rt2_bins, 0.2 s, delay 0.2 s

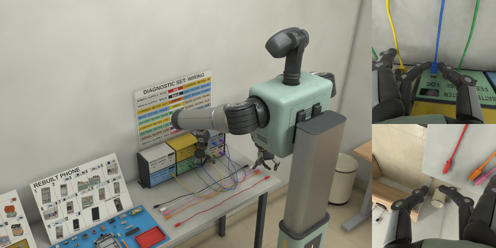R 288 -228 68, -19 -34 -92, 90 30 -30, 18, tips 0 -19 145, 23 103 129, 0 17 147, -23 103 129. L 568 56 50, 19 -8 -98, 5 100 -7, 9, tips 0 15 144, 23 -77 145, 0 -11 146, -23 -78 145. Base. Camera -779 1056 1299, 72 -48 -50, -57 -82 -3

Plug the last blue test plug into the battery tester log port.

0 128 128 128 128 128 128 218 128 128 128 128 128 128 128 128 128 128 128 128 132 128 129 128 128 128 255 128 128 128 128 128 128 128 128 128 128 128 128 128 128 128
